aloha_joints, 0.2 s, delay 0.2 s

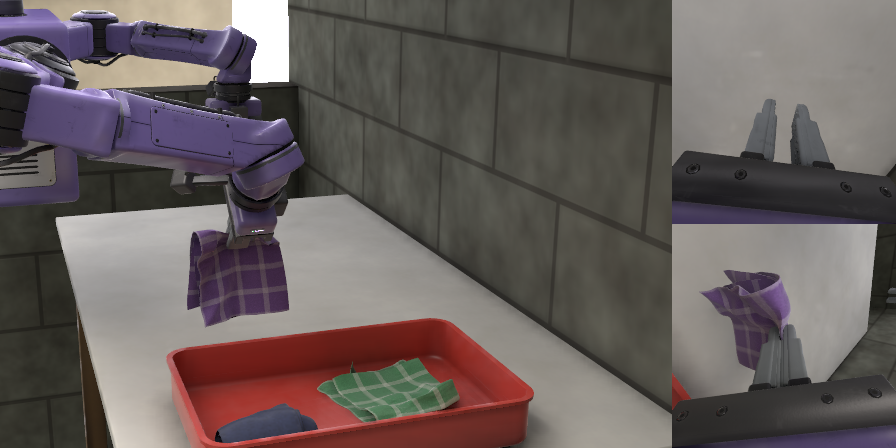R joints 63 108 101 131 -25 -72 26, 324 -272 173, 0 72 -69, 1 69 72, 3. L joints 93 63 85 118 -56 -106 -1, 443 232 162, -1 0 -100, 100 1 -1, 20. Torso joints 762. Base. Camera 27 -1511 550, 32 91 -27, 94 -33 1
[1.629, 1.094, 1.486, 2.059, -0.969, -1.854, -0.012, 0.21, 1.107, 1.879, 1.771, 2.292, -0.442, -1.256, 0.456, 0.03, 0.762, 0.000, 0.000, 0.000]

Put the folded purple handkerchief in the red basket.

[1.629, 1.094, 1.486, 2.059, -0.968, -1.854, -0.013, 0.21, 1.077, 1.890, 1.776, 2.246, -0.423, -1.286, 0.406, 0.00, 0.762, 0.000, 0.000, 0.000]
